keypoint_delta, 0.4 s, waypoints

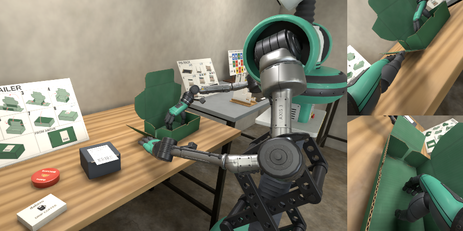R 44 510 1132, -2 100 -1, -85 -2 -53, 52, tips 16 12 125, 21 79 125, 4 79 125, -12 79 121, -28 82 110. L -39 511 804, -11 94 34, 33 35 -88, 29, tips 55 -104 74, 26 -141 100, 4 -154 102, -17 -145 97, -40 -123 85. Base. Camera 1308, 2 36 93, 100 -6 0

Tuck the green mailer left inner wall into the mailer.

R503510501483501489510500505t497509499i500500500m500499500r500500500l500500500 L500482514506503494510501504t499500500i500497497m500500500r500500500l500500500 B500500500
